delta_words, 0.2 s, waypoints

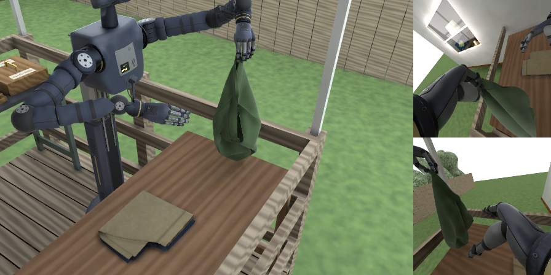R -109 793 1244, 53 60 60, 83 -24 -50, 96, tips 15 -12 123, 21 105 124, 3 106 125, -12 107 122, -28 103 103. L 138 637 1413, -3 99 -16, -7 16 99, 0, tips 15 -56 118, 22 -61 127, 2 -58 126, -13 -51 121, -28 -53 110. Base. Camera 1224, 1 59 81, 100 -2 0

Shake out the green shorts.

R down 2 away 1 tipaway 3 cw 3 tipright 1t500500500i500500500m500500500r500500500l500502499 L left 2 up 2 cw 3t505477484i498528487m502513493r500500500l500500500 B500500500
